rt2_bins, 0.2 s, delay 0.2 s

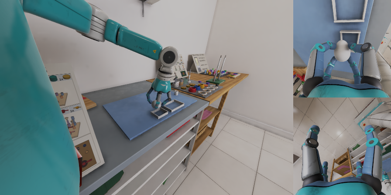R 413 -389 345, -1 0 -100, 1 100 0, 126, tips 0 -73 123, 72 0 123, 0 72 123, -72 0 123. L 443 357 68, -5 19 -98, 66 -73 -18, 42, tips 0 27 122, 26 0 122, 0 -28 122, -28 0 122. Base. Head 50 25. Camera 137 70 292, 58 69 -42, 76 -64 0

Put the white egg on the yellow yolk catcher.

0 128 128 128 128 128 128 0 128 128 128 128 128 128 128 128 128 128 128 128 103 163 133 123 126 134 201 128 128 128 128 128 128 128 128 128 128 128 128 128 128 128 128 128
